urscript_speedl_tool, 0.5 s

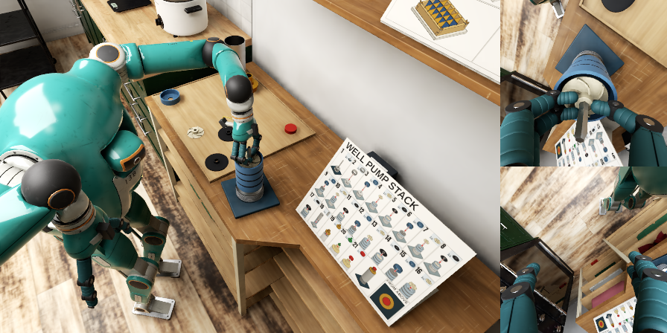R -276 595 283, 0 100 -1, 10 1 99, 126, tips 0 -75 146, 12 74 147, -12 74 147. L -6 745 685, 11 98 -15, 53 7 84, 14, tips 0 18 130, 12 -15 130, -12 -12 130. Base. Camera 1730, 0 75 66, 100 1 0

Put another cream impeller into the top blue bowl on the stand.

speedl(in_tool([0.000, 0.000, 0.000, 0.00, 0.00, 0.00]), a=5) # right
rq_move(0) # right
set_thumb([0.000, 0.000, 0.000]) # right
set_index([0.000, 0.000, 0.000]) # right
set_middle([0.000, 0.000, 0.000]) # right
speedl(in_tool([0.000, 0.002, 0.000, 0.00, 0.00, 0.00]), a=5) # left
rq_move(212) # left
set_thumb([0.000, 0.015, 0.004]) # left
set_index([0.000, -0.018, 0.006]) # left
set_middle([0.000, -0.010, 0.001]) # left
set_base([0.000, 0.000, 0.000])
